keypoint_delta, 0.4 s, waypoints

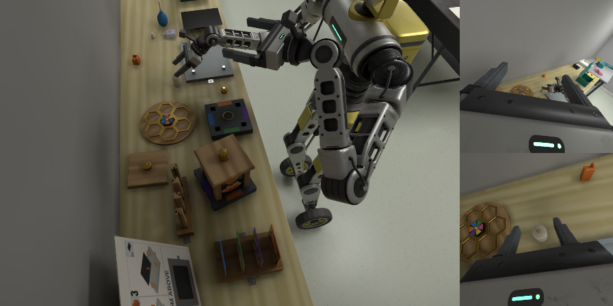R -233 875 992, -75 64 -15, -19 0 98, 66. L 22 447 612, -86 15 49, 49 -6 87, 110. Base. Camera 972, -1 84 54, 100 1 0

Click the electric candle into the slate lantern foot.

R488521497
